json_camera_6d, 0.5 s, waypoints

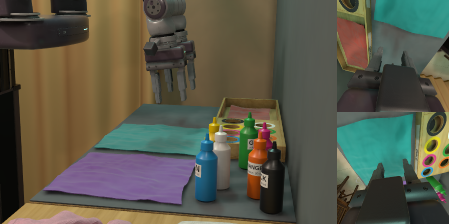R 7 -38 1265, 13 97 20, 98 -9 -20, 52. L 37 -73 1416, 13 97 19, -98 9 20, 52. Base. Camera 337, 1 -98 -21
{"right": {"position": [0.007, -0.038, 1.265], "rotation": [0.176, -0.217, 0.960, 0.976, -0.089, -0.199], "gripper": 0.052}, "left": {"position": [0.037, -0.073, 1.416], "rotation": [-0.172, 0.215, -0.961, -0.976, 0.093, 0.195], "gripper": 0.052}, "base": [0.000, 0.000, 0.000]}

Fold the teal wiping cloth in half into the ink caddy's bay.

{"right": {"position": [-0.038, 0.031, 1.200], "rotation": [0.176, -0.212, 0.961, 0.984, 0.031, -0.173], "gripper": 0.055}, "left": {"position": [-0.007, -0.004, 1.352], "rotation": [-0.174, 0.212, -0.962, -0.985, -0.033, 0.171], "gripper": 0.055}, "base": [0.000, 0.000, 0.000]}
